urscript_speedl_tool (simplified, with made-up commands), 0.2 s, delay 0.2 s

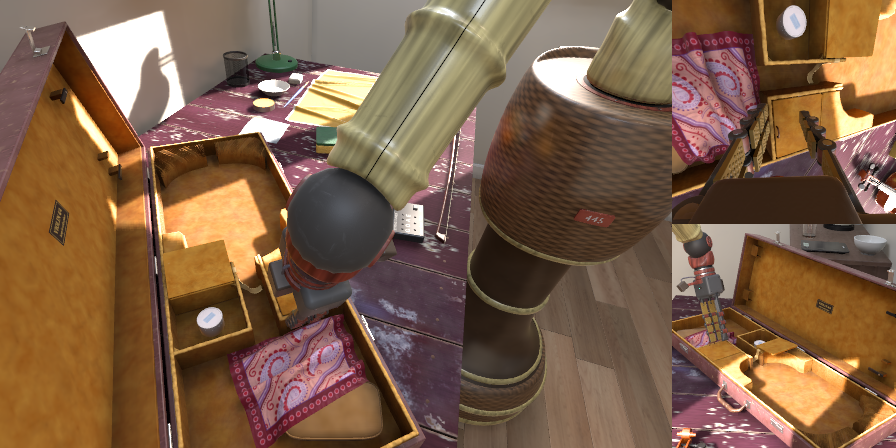R -31 440 311, -17 91 38, -36 -41 84, 43. Camera 525, 4 68 73, 100 -6 0

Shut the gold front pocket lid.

speedl(in_tool([-0.028, 0.033, -0.129, 0.13, -0.01, 0.00]), a=5)
rq_move(101)
